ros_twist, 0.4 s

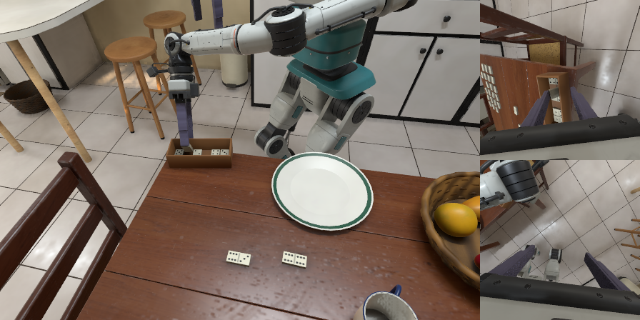R 375 -148 267, 0 0 -100, 0 -100 0, 128. L 591 71 47, 28 45 -85, -45 -72 -53, 55. Camera 760 665 567, -35 -60 -72, -84 54 -4

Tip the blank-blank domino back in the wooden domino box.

right_twist: {linear: {x: 0.000, y: 0.000, z: 0.000}, angular: {x: 0.00, y: 0.00, z: 0.00}}
right_gripper: {position: 0.128}
left_twist: {linear: {x: -0.018, y: -0.028, z: 0.007}, angular: {x: 0.00, y: 0.00, z: 0.00}}
left_gripper: {position: 0.054}
